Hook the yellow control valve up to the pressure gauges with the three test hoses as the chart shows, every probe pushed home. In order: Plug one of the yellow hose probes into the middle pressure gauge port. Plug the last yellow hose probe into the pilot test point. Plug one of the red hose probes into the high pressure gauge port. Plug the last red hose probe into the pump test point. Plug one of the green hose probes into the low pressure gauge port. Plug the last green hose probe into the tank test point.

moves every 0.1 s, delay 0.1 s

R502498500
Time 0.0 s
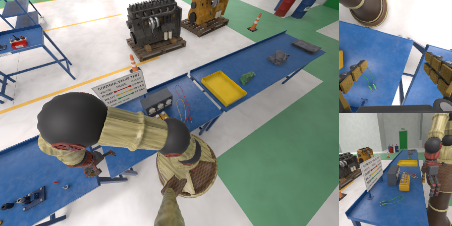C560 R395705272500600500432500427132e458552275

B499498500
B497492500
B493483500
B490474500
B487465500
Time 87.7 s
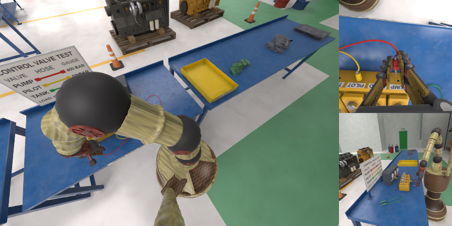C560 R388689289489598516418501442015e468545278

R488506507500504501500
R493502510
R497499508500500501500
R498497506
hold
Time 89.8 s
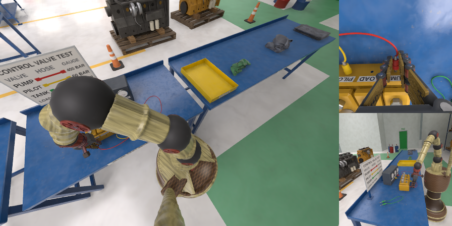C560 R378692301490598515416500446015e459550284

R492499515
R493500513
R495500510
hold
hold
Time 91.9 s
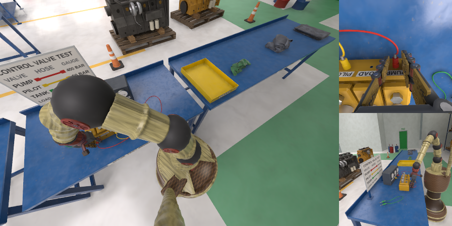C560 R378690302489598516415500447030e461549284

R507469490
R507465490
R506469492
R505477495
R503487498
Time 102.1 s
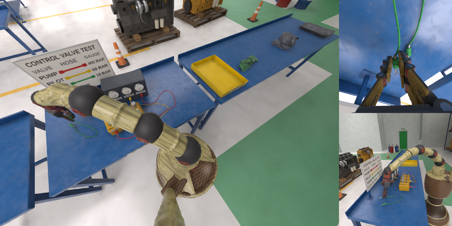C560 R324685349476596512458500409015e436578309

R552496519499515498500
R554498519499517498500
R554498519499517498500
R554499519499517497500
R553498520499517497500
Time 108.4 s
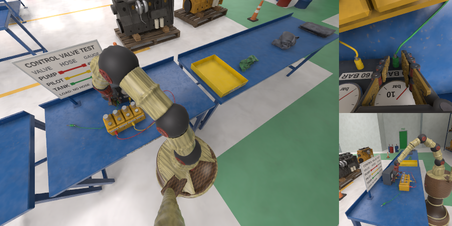C560 R395690384492597522406500467030e466557320

R500476488500498500500
R492476486500495500500
R480480484499490500500
R467483482499486499500
R459487480499482499500
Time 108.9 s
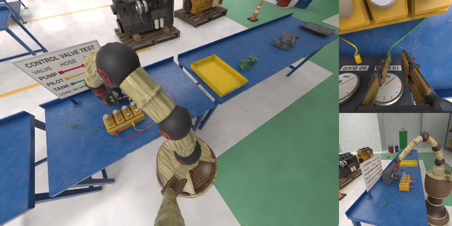C560 R389680378490597521410500457030e468552315

R455491477499481500500
R455495476499480500500
R455496477499480500500
R455498477499480500500
R455499478499480501500
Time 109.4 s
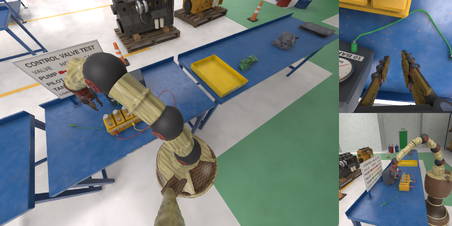C560 R366677366486598515429501429030e458557312

R454499478499480501500
R455499478499480500500
R454498478500480500500
R454500477500480501500
R454500477499480501500
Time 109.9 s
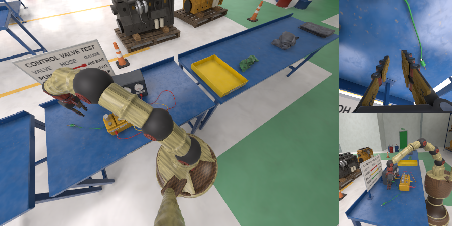C560 R342677355483598509458501409030e445567311

R455502477499480501500
R455503478500481500500
R455505478500481500500
R461507481500483501500
R471509485500487501500
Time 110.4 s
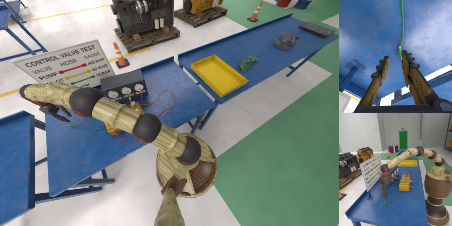C560 R318679343482598502492500400030e430586309

R483510491500492501500
R492511495500496501500
R498510498500498501500
R500506499
R501502500
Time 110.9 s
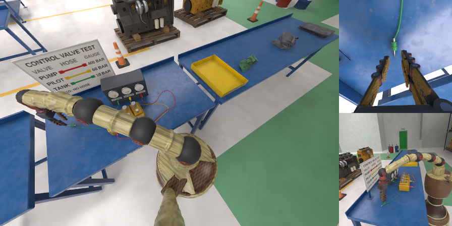C560 R311686340482598500503501400030e423600309

R502501500
hold
hold
hold
hold
R506501500
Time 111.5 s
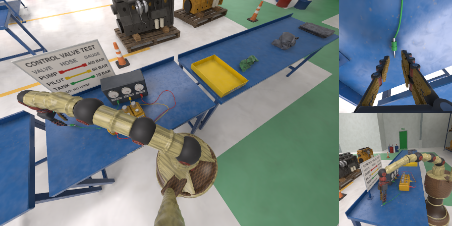C560 R310687340482598500503501400030e423601309

R509505500500500501500
R514511501500501501500
R516515501500502501500
R515521501
R510522501500501501500
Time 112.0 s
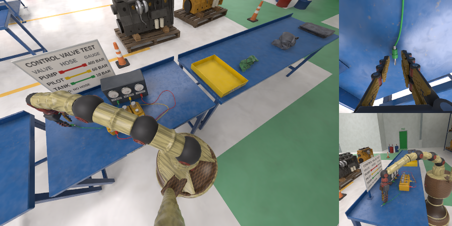C560 R315693341481598500501501400030e425596309

R506519501
R504515500
R503508500
R503505499
hold
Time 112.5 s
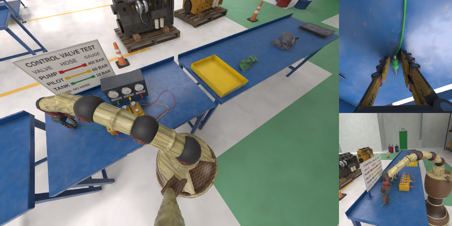C560 R317701341480598501501501400030e425597309

hold
hold
R503503500500500500470
hold
hold
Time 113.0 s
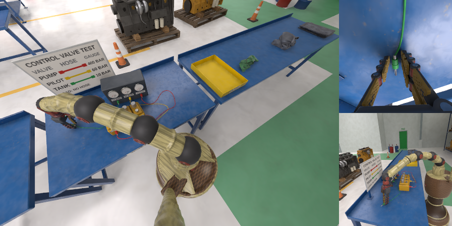C560 R316701341480598500501500400030e425597310

hold
hold
hold
hold
hold
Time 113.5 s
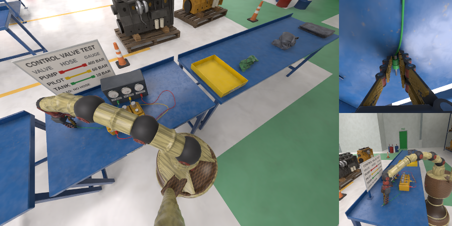C560 R316701341480598500500500400016e425597310

hold
hold
hold
R503499501
R502495501
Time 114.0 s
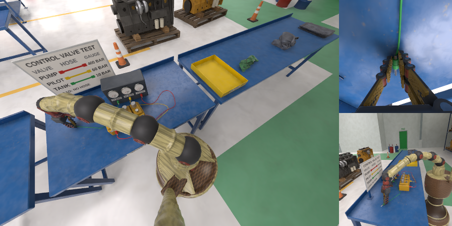C560 R316701341480598500500500400015e425598310

R501488501
R500479500
R500473499
R499473499
R499479499
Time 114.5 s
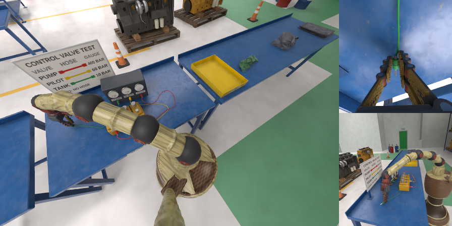C560 R316694341480598500501501400015e426594309

R500486499
hold
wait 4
R502497500
hold
hold
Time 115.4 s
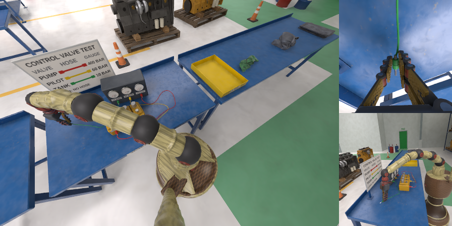C560 R315689340480598500501500400015e427593309

R505494501
R508490503
R518486507
R529486512
R540485518500501499500
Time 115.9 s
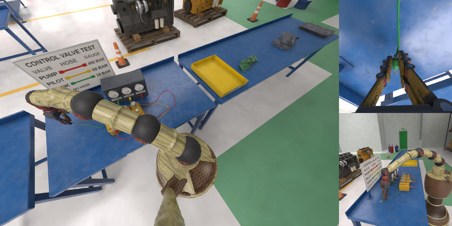C560 R320686342480598500501501400015e432585309

R548486522
R551490524500501499500
R552493525
R551494524500501499500
R551494524
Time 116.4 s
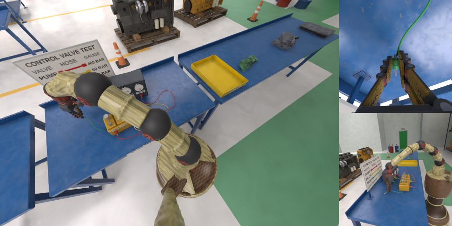C560 R341682352480598501499501400015e443571313

R552495524500501499500
R553496524
R552496523500501499500
R553496522
R553495521501501498500
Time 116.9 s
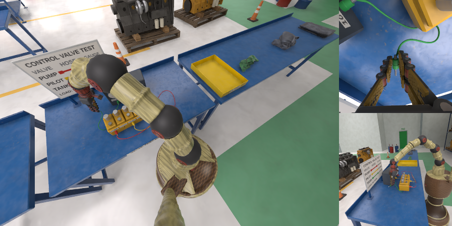C560 R367680364480598501498501400015e459559316

R553494520
R552492520
R553493520500501499500
R553493521500502499500
R553493521500502499500
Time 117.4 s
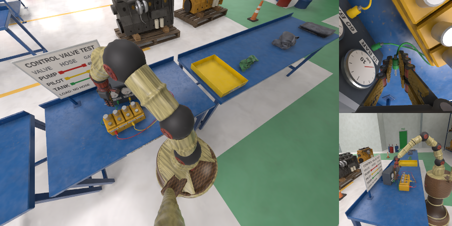C560 R396678376481598502496501400015e476549318

R553494522500503499500
R553495522500504499500
R552495521500504499500
R552495520500505499500
R554497516500507499500
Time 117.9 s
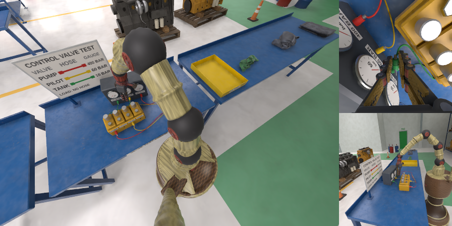C560 R420676385481598503491501400015e487545318

R555498512500508499500
R552500504500510499500
R548502496500511498500
R545504484500513498500
R543505475500515499500
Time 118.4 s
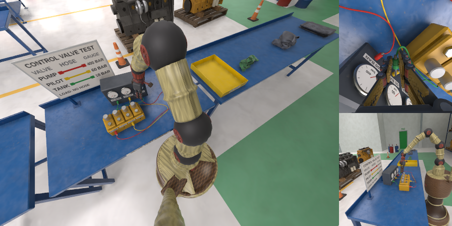C560 R446676389482598505476501403015e499541316

R539507465500516499500
R535507458500516499500
R530507453499516499500
R525506450499516499500
R518506448499516499500
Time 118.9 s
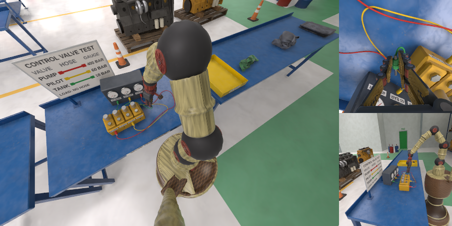C560 R466681369485598510448501415015e510535298

R511506448499516499500
R502505451499515499500
R494505455499514500500
R483506459498514500500
R475507462498513500500
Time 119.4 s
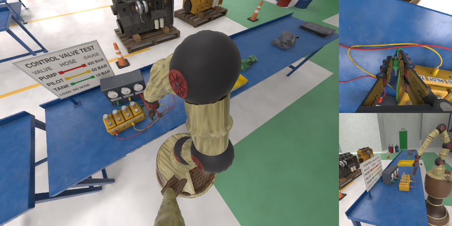C560 R468684347489598514428502430015e514534287

R473509470498511500500
R476510478499509501500
R483512487498506501500
R490511493498503501500
R496509497
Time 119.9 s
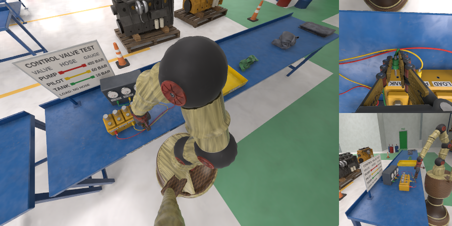C560 R456689334492598515417502445015e509535287

R500506498
hold
R502502498
hold
hold
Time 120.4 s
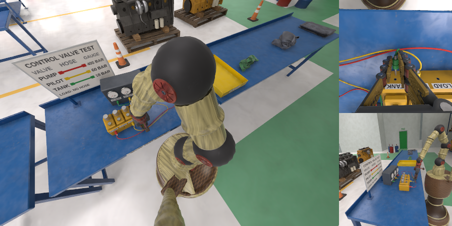C560 R454692334491598515416501445015e506536289

R500499502
R498499507498501500500
R497500508
R496500508
R497500506
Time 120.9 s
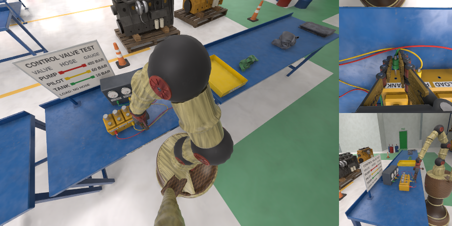C560 R453692336491599513416500446015e504536291

R498500506500500500500
R498500507
R496499508
R495498509
R493498512
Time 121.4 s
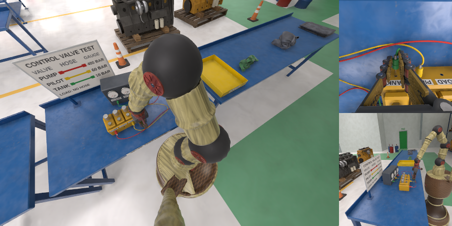C560 R452693339492599512416500446015e502537294

R491499515
R493500514
R494499512
R493498513
R492499514
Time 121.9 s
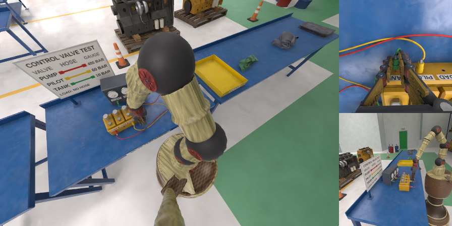C560 R449692344493599511416500445015e498538299

R492499513
hold
R496499508
R498499504
R500499501
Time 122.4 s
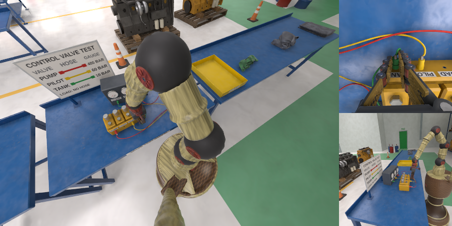C560 R448692346493599511416500445015e498539299

hold
hold
R500499501501500501519
hold
hold
hold
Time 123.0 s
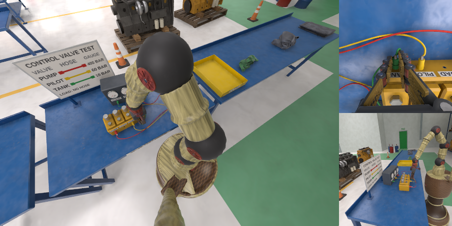C560 R448692345492599512416500445015e499538297

hold
hold
hold
hold
R502498499
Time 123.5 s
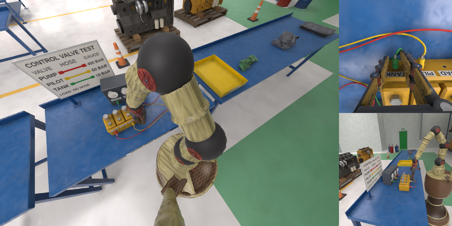C560 R448692345492599513416500445034e499538297

R502493500502496501500
R501488500504491503500
R501487500506487505500
R501489501506485506500
R501493502505486505500
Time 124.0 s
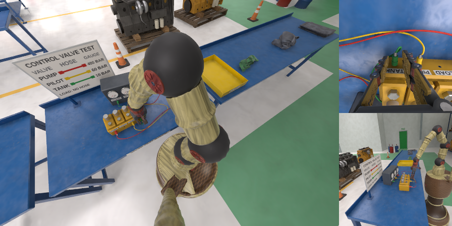C560 R448689345486598517423500437034e504537293

R500496503504490504500
R500502502502495502500
R501508501
R502513500
R501514500
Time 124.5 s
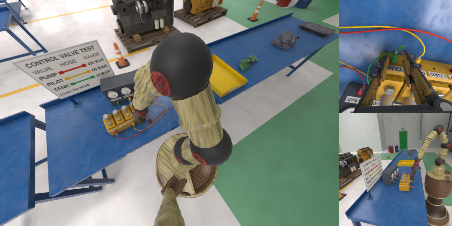C560 R448689346478596520433500426034e505536293

R501515499
R502515499
R502512500
R502509499
R503504497499505499500
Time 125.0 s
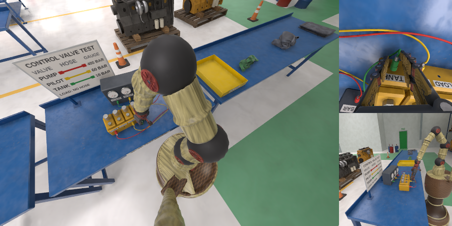C560 R447696346478596520433500426033e500539297

R503499496498511497500
R503495496497515496500
R504493496497516496500
R504493495497514497500
R502494496497511498500
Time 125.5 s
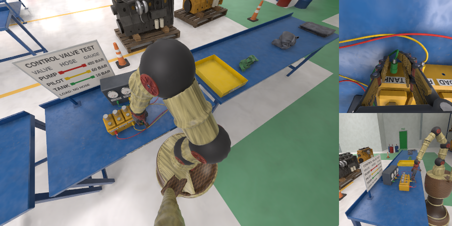C560 R448696344486597519420501440033e500540295

R501496498498507499500
hold
hold
R502498499500500500466
hold
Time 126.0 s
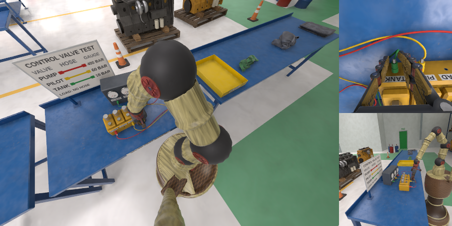C560 R448695343490598518414501449033e500540294

hold
R501499499
hold
hold
hold
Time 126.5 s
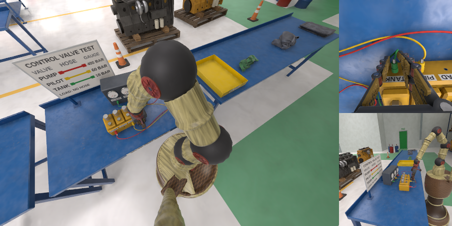C560 R448695343490598518414501449022e500540294

hold
hold
hold
hold
hold
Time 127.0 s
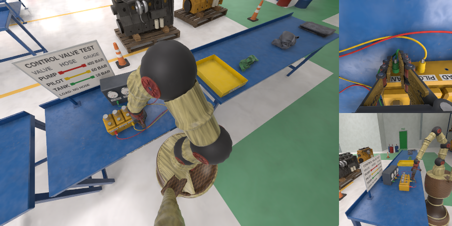C560 R448695343491598518414501449015e500540294

hold
R498499501
R497499504
R495499507
R493499509500500501500
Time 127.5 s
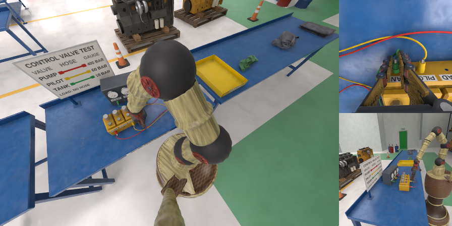C560 R448695344491598517414501448014e499540296

R493499510
R492499511
hold
hold
R495499506
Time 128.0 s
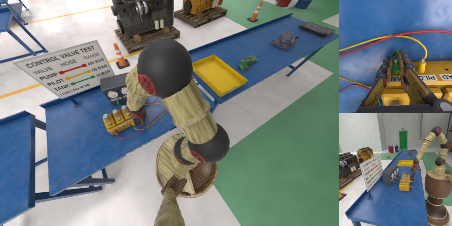C560 R447695345491598517415501448014e498540298

R497499503
hold
R497499503
hold
hold
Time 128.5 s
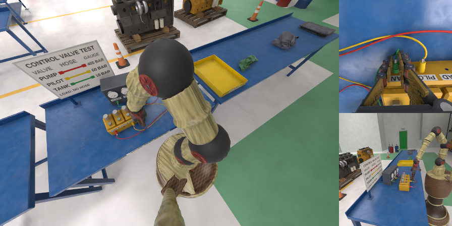C560 R448695344491598517415501448014e499540296

R497499503501501501516
hold
hold
hold
hold
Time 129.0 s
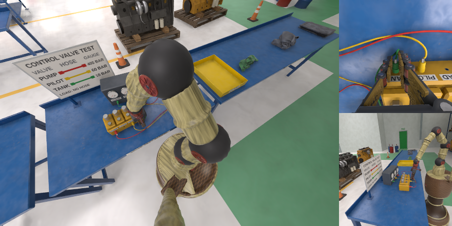C560 R448695344491598517415501448014e499540296

hold
R498499501500500501500
R501498499
R502497499500500501500
R503496499
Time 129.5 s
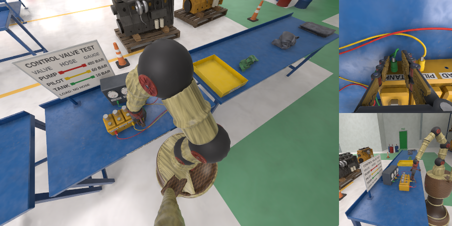C560 R447695344491598517414501448030e499540295

R503493498
R504487496
R506480493
R512476495
R519475500
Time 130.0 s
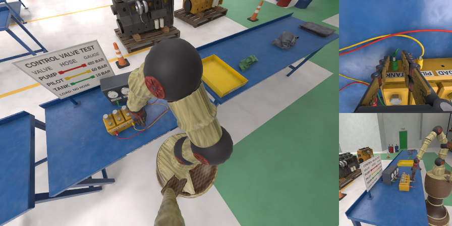C560 R449689342490598517414500448030e507537290

R525477508499500500500
R530479517498500499500
R530483526497500499500
R525485533497501499500
R519489542498502499500
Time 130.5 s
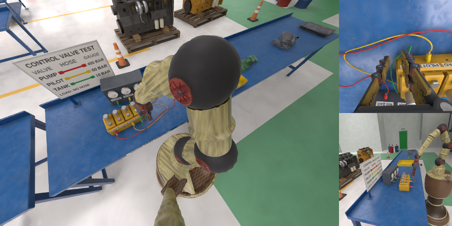C560 R462679350490598514415498448030e514534286

R514492549498503498500
R510495554498503498500
R506496557498503498500
R505498557498503498500
R504499556499503498470
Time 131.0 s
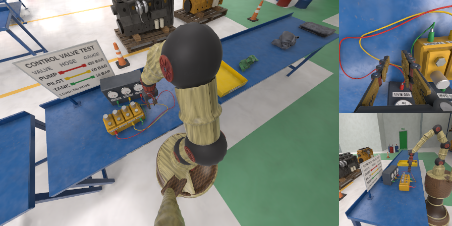C560 R467676375492599510412498452030e508536303

R504499556499502499500
R504498556499502499500
R502499556498503499500
R499499556499503498500
R496499556499503498500
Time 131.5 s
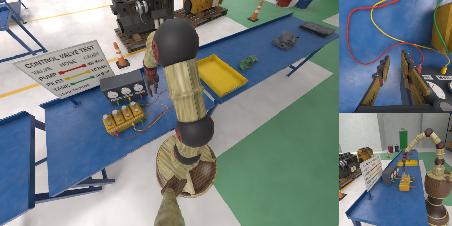C560 R469676404494600505410497456019e503544325

R493498554499503499500
R491498554499503499500
R490498553499502499500
R487498551498502499500
R482498549499502499500
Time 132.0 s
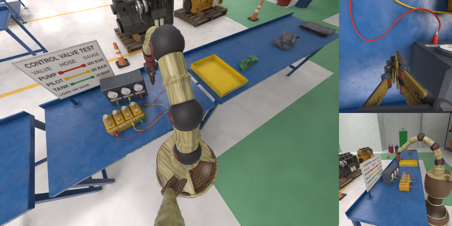C561 R465675432497600501408498460000e497558346

R477499544499502498500
R471500536500502498500
R470501528500502498500
R473501521501502499500
R481501514
